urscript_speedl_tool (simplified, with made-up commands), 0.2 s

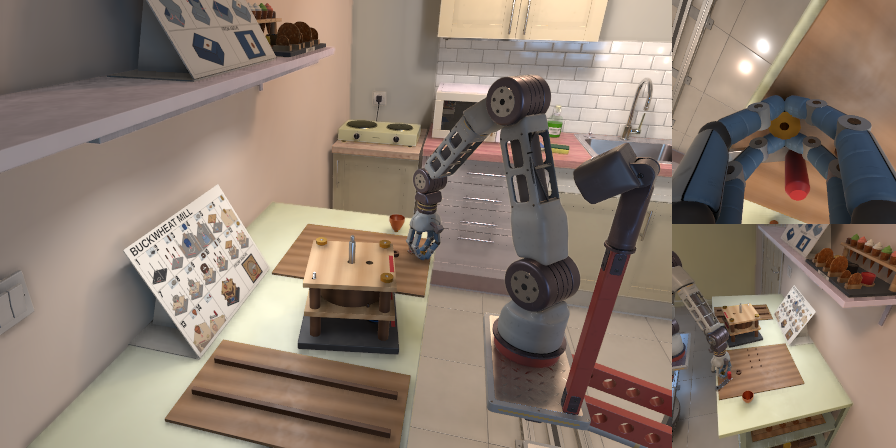R 286 718 1302, 0 100 0, -93 0 -36, 0, tips 19 -6 145, 18 8 145, -18 7 145, -18 -6 145. Base. Camera 746, 1 43 90, 100 -1 0

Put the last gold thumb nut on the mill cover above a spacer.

speedl(in_tool([0.003, 0.011, -0.127, 0.00, 0.00, -0.17]), a=5)
rq_move(255)
set_thumb([0.000, 0.000, 0.000])
set_index([0.000, 0.000, 0.000])
set_middle([0.000, -0.008, -0.006])
set_ring([0.000, 0.006, -0.006])
set_base([0.000, 0.000, 0.00])
